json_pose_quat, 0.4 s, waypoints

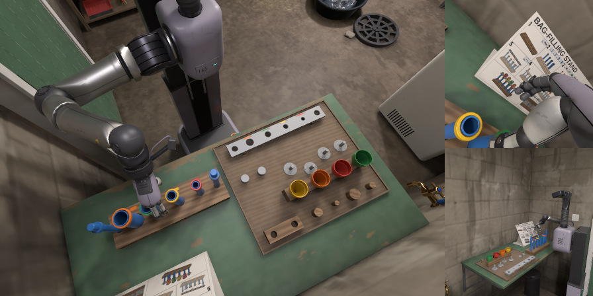R 440 -314 249, -1 -1 -100, 95 -30 0, 66, tips 12 -1 105, 20 78 105, 6 78 105, -8 34 55. Base. Camera 616 -201 869, -33 15 -93, 49 87 -3
{"arm": {"position": [0.440, -0.314, 0.249], "rotation": [0.001, 0.807, 0.591, -0.005], "gripper": 0.066, "thumb": [0.012, -0.001, 0.105], "index": [0.020, 0.078, 0.105], "middle": [0.006, 0.078, 0.105], "ring": [-0.008, 0.034, 0.055]}, "base": [0.000, 0.000, 0.000]}

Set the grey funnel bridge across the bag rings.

{"arm": {"position": [0.444, -0.148, 0.244], "rotation": [0.000, 0.783, 0.622, -0.001], "thumb": [0.012, 0.000, 0.105]}}
